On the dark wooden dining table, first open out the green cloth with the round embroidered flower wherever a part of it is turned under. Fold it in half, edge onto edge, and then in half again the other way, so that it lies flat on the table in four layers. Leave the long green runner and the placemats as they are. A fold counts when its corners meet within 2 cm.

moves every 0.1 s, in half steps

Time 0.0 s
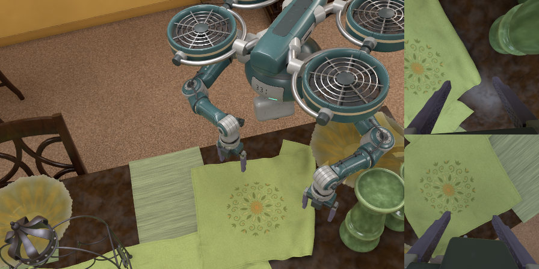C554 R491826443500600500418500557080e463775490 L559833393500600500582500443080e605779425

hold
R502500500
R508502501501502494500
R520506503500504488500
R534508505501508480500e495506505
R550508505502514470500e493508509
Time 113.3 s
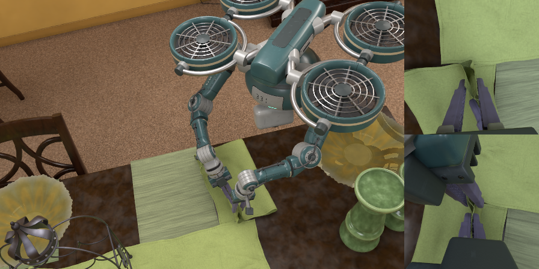C554 R489864424535584458409522466003e463811504 L491867417480598501405481476020e555808436

hold
hold
hold
L495500505
L491500509502500500464
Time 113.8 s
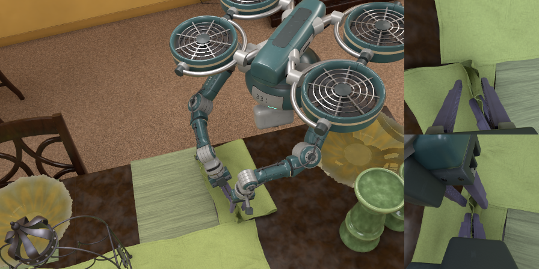C554 R489864424535584458408522466003e463811504 L491867417480598501405481476037e555808437

L491500507
hold
L498500500
hold
hold
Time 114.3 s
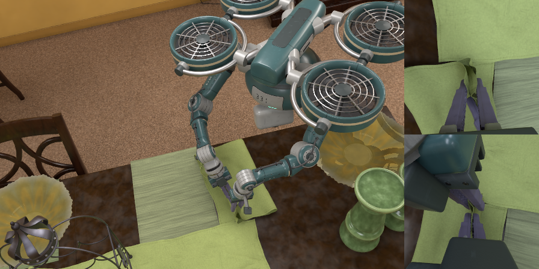C554 R489864424535584458408522466003e463811504 L490867418480598502405481475011e554808437

hold
hold
hold
L500500500500500500500
L500500498
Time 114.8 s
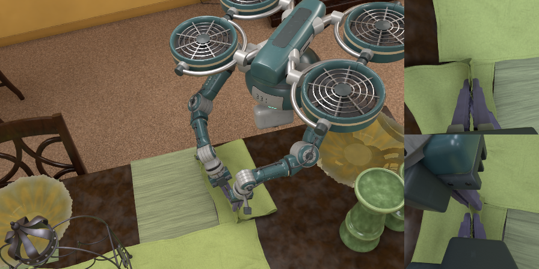C554 R489864424535584458408521466004e463811505 L490867418481598502405482475004e553807437

L499500496
L497498495
L497498495
L495498495
hold
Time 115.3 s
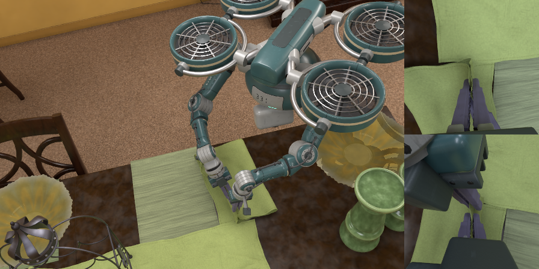C554 R489864424535584457408521466004e463811505 L489867417481598502405482475004e552807437

hold
hold
L500500500500500500500
hold
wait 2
L500500500500500500500
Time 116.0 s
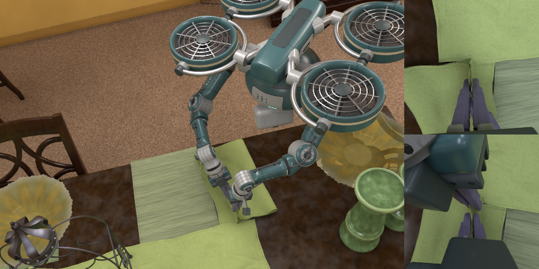C554 R489864424535584458408521466004e463811505 L489867418482598503405483475004e552806438

hold
hold
hold
L498500500500500502532
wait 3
L500500498
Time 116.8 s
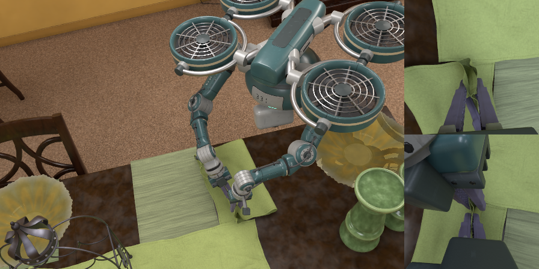C554 R489864424535584458408522466003e463811505 L489867418482598503405483475021e551806438

hold
hold
hold
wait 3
L500500486495500503500
L500498462493498509500
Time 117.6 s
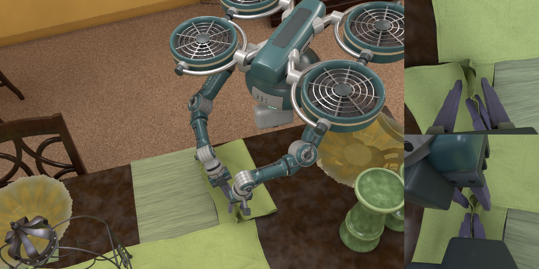C554 R489864424535584458409522466003e463811504 L489867417481598502405482475036e552806437

L505498442490498511500
L514500435488498510490
R490506499500506498500 L523504441489498508500
R479516495500512498500 L529510452491498507483
R469524491500514498500 L528512464495498505500
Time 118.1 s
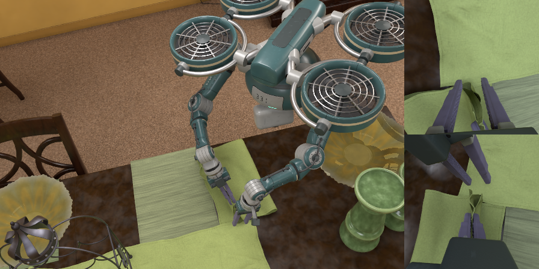C554 R487866424535583457408523470003e463811505 L493868402473596493407472476036e558807434

R465528489500514498500 L524514473495500503481
R467528489498512498500 L521514481
R473528490498512500500 L518512487498500502493
R477528491498510500500 L515508492
R481528493498510500500 L513508496
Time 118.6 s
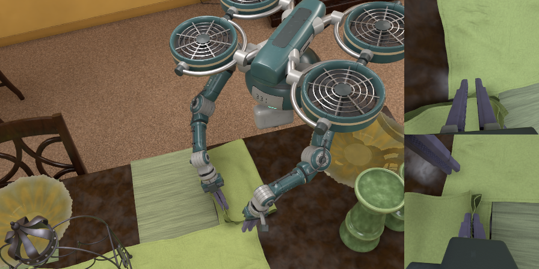C554 R480873421531582453405524479003e466812504 L499871398471595491408470476014e563809433

R486522496 L509506497
R492510499500504502500
R498502498
hold
hold
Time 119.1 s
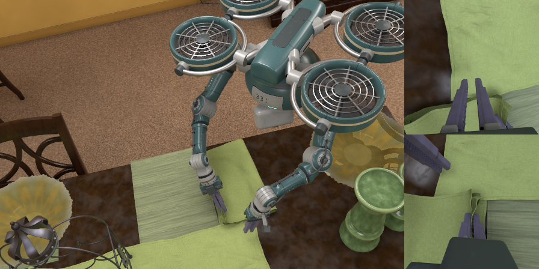C554 R478875420529582451404523482003e467813503 L500872397471595491408470476014e564809433

L476498498498500502504
L452496499493502505512
L432496508489504508500
L429496516487506508514
L440498523489506504500
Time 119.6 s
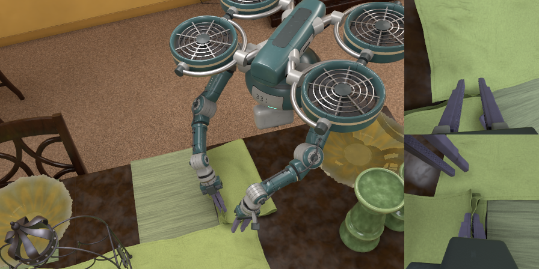C554 R478875420529582451404523482003e467813503 L488871399466593485409464480028e555807436

L456500526494506501500
L472504528498506498500
L483506532503506494500
L489506535503506492500
L493506533503506492500
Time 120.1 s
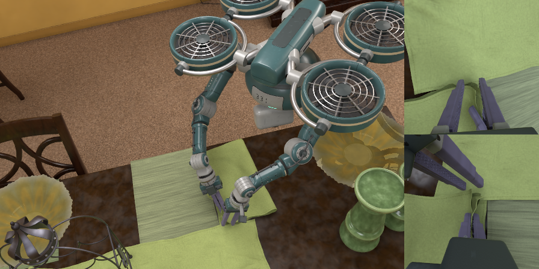C554 R478875420529582451404523482003e467813503 L481872406468594486407466486028e548806440

L497504522503504494500
hold
hold
hold
L500502500500500500472
L500504500
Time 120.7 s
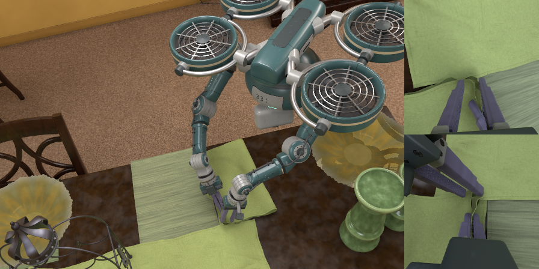C554 R478875420529582451404523482003e467813503 L480873409470595488406469487028e547805441

L498504500
L498504502
L498504502
hold
hold
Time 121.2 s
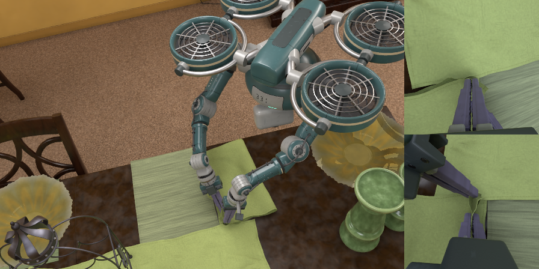C554 R478875420529582451404523482003e467813503 L480874409470595488406469487002e546805442

hold
R498500500500500500510
R494498497498502500521
R492496497
R492496499
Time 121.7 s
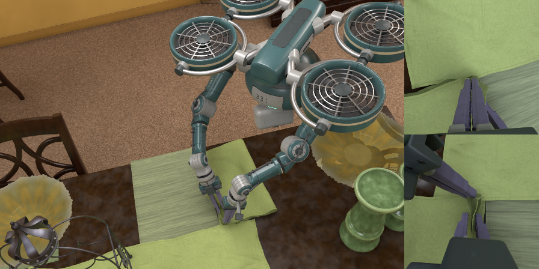C554 R477875420529582450404523482017e467813503 L480874409470595488406469487002e546805442

R492496499
R492496499
R494496499
hold
hold
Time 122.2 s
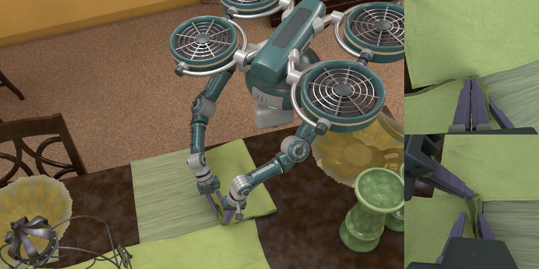C554 R476874420529582450404523482024e466812503 L480874409470595488406469487002e546805442

hold
R498494500500498502500 L498496500497500504500
R496490499 L494492499497500506500
R494490499 L492490499497502506500
R492492499500500502500 L488490498499500506500
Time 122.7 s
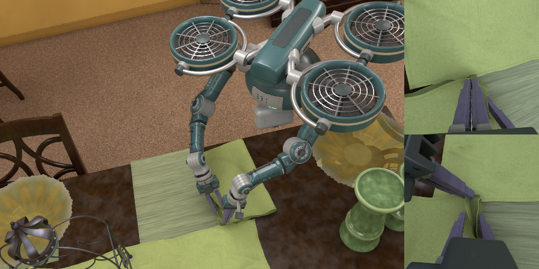C554 R475873420529582451404523482024e466812503 L479872409467593486407466488002e548806441

L488490498
R496498497 L490492499
hold
hold
hold
R498500502502500498476 L498498502
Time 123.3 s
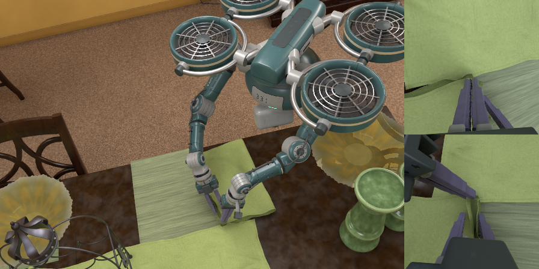C554 R474872419528582450404522482024e465811503 L477871409466593486407464488002e547805441

L494498501
R498500500500502498500 L494498501
R498502500 L496498501
hold
hold
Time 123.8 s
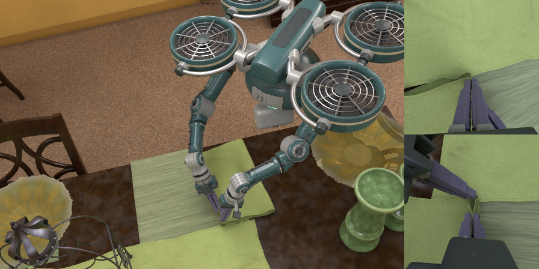C554 R474872419529582451404523482003e465811502 L476870409466593486407464488002e545804442

L500500498
hold
hold
R498500500500500502500 L500500498500502500514
R498500500500498502500
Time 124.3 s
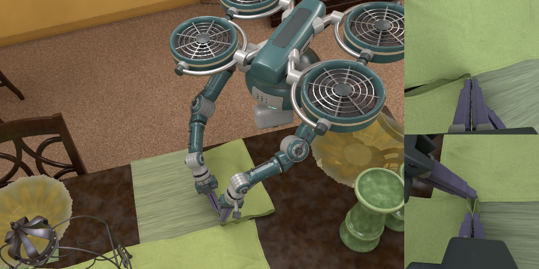C554 R474872419528582451404522482003e465811502 L476870409466593486407464488002e545804442

hold
L502498498
L503496494
L508494487
R502500500 L518488472
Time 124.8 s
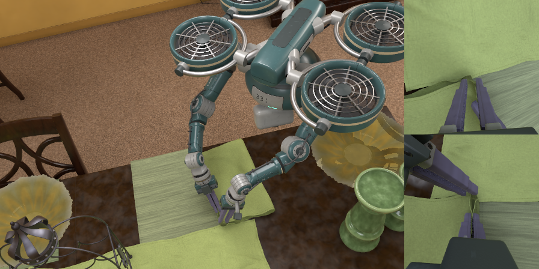C554 R473872419529582451404522482003e465811502 L477870407466593486407464488016e546804441

R504502499 L530484462
R507508497 L543490466500500498500
R509512495 L554500478501500496500
R510514498 L564512493505500493500
R510514500 L564516504507502491500
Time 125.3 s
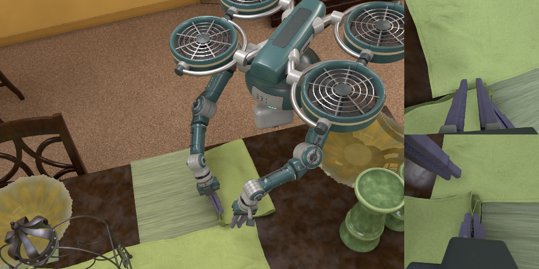C554 R475874419529582451404522482003e467811501 L488868401468594487406467488016e556807435

R506512501 L551516510
R504508501 L536512514
R502506500 L519506511502500500500
R502504500
hold
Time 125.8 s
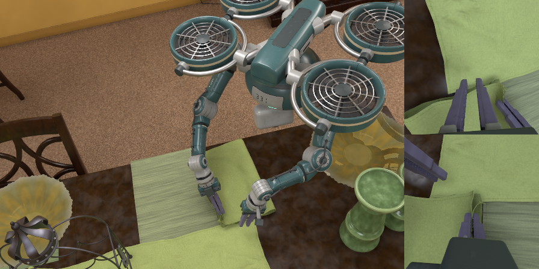C554 R476876419529582451404522482003e468812501 L496871403470595490406469488016e564811434

hold
hold
E492500
E470499
E437497
E403495
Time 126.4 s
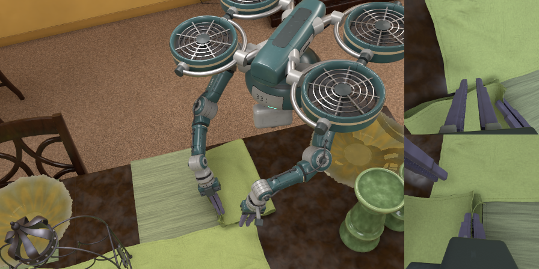C554 R476876419529582451404522482003e468812501 L496871403470595490406469488016e564811434

E376493
E361493
E361493
E377494
E406495
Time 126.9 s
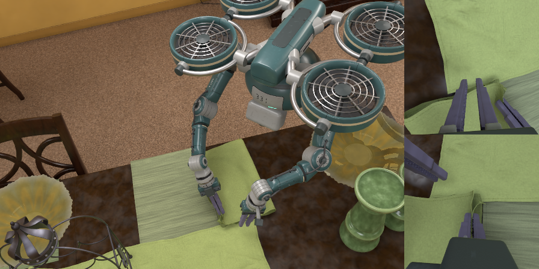C554 R476876419529582451404522482003e468812501 L496871403470595490406469488016e564811434

E443497
hold
hold
hold
hold
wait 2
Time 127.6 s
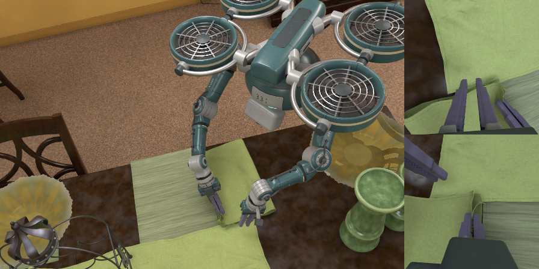C554 R476876419529582451404522482003e468812501 L496871403470595490406469488016e564811434

R504506498496504507500
R506510497495506514500
R508512497493506519500
R506510497493506519513
R503506497495506514500
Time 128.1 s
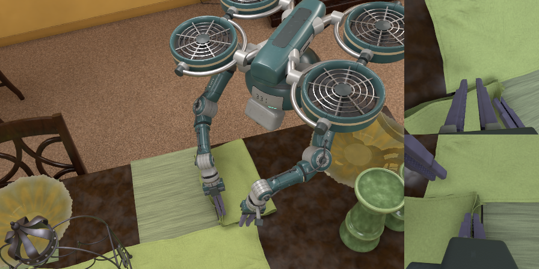C554 R477878418517583446402510485003e468815504 L496871403470595490406469488016e564811434

R501504499498504511527
R494500497498502511500
R487500496498500514500
R476500497498500514500
R470502497498500514500
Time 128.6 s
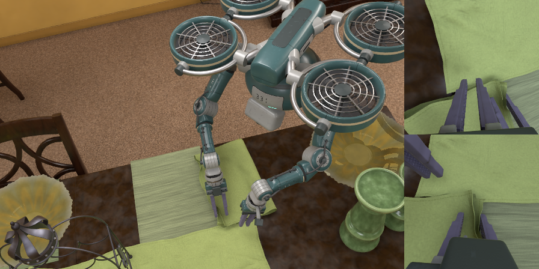C554 R475878417506583444401499487030e468815505 L496871403470595490406469488016e564811434

R470504497500500511500
R477504498500500508500
R487504496
R493506499
hold
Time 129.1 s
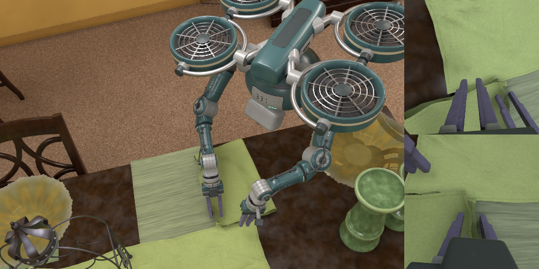C554 R470879417501583444401493487030e468815504 L496871403470595490406469488016e564811434

hold
hold
R503502503
R506502503501502499500
R510502504
R511500502
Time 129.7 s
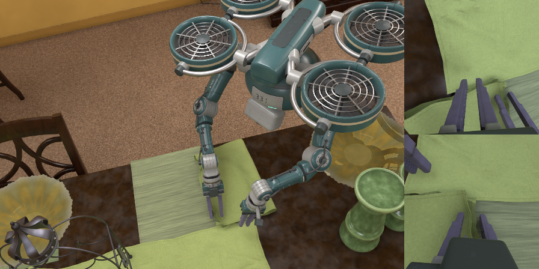C554 R470879417502583444401493487029e468815504 L496871403470595490406469488016e564811434

R510500501
hold
hold
hold
R503488500499498499500
R507474498494498497490
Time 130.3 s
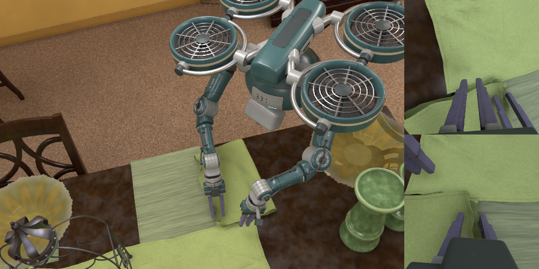C554 R472879417502583444401494487030e468815505 L496871403470595490406469488016e564811434

R515462492494498495500
R524462487494500495470
R529472478494500492500
R527488474493500490500
R515504475
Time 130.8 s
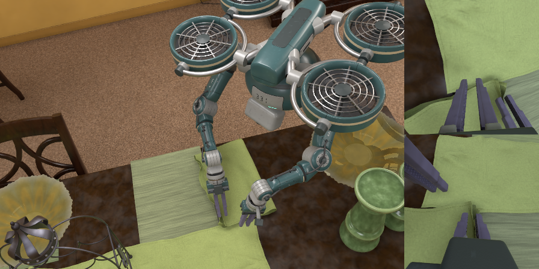C554 R477871413507579439401499487009e468815504 L496871403470595490406469488016e564811434

R502512483
R493520487
R487524490
R486526492
R489522495
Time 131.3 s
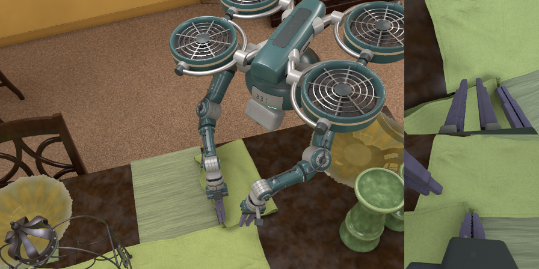C554 R476876410508579439401500487002e472814500 L496871403470595490406469488016e564811434

R491518495
R494516497
hold
L501502501
hold
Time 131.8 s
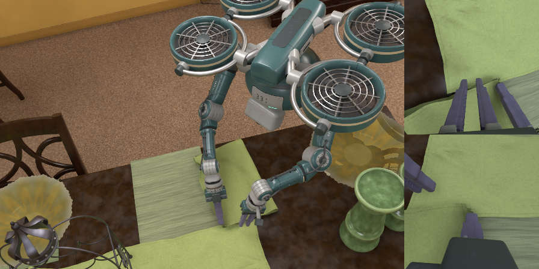C554 R475879409508579439401500487000e473814498 L496871403470595490406469488016e564811434

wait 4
R500502503
R497502509
R496502513
R493502516
R495502517
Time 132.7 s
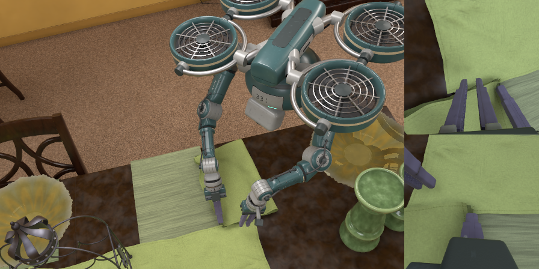C554 R474879411508579439401500487000e472815501 L496871403470595490406469488016e564811434

R496502513
hold
hold
hold
R500488503501500499500
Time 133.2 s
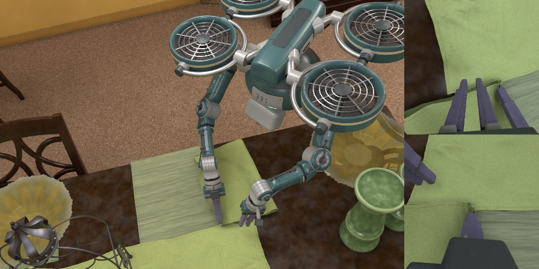C554 R473879413508579439401500487000e471816503 L496871403470595490406469488016e564811434

R503474503
R510462495496500499500
R521464487493500499500
R532478478491500497500
R540494472491500497500
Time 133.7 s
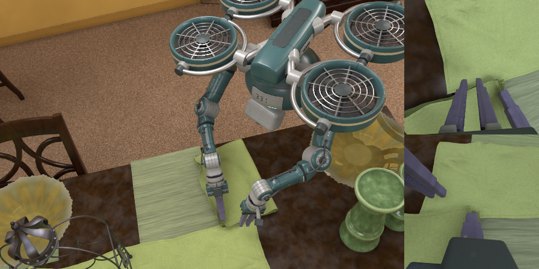C554 R478872410509576436401501487000e469815503 L496871403470595490406469488016e564811434

R528512477493500499500
R511524486
R496528493
R489524495
R484518496
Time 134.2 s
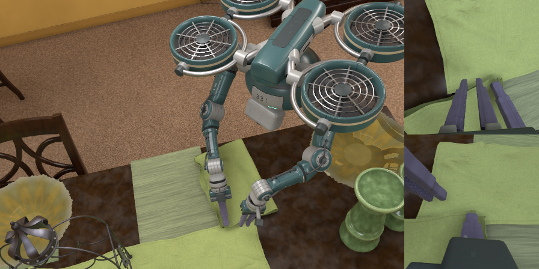C554 R479878407509574434401501487000e474816500 L496871403470595490406469488016e564811434

R483514498
R484510499
R486508500
hold
hold
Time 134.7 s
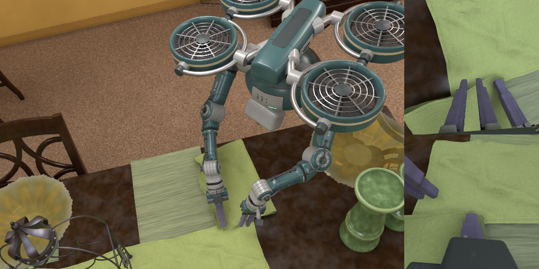C554 R477879406510574433401501487000e475815498 L496871403470595490406469488016e564811434

hold
R499498504503500503500
R497492506
R496480510
R498472514
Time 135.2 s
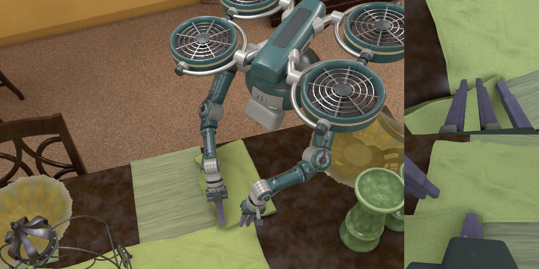C554 R476877407509575434401500487000e473815500 L496871403470595490406469488016e564811434

R498470523
R498474528
R498484520
hold
hold
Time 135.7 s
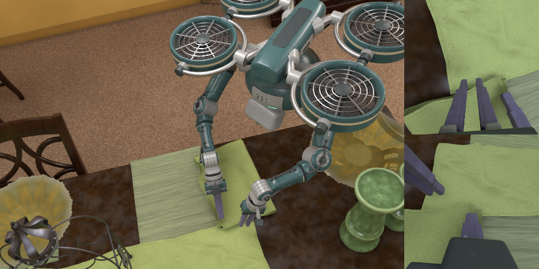C554 R476872412509575434401500487000e468816506 L496871403470595490406469488016e564811434

R500500500
hold
hold
R495490520507500501500
R489480547514500502500
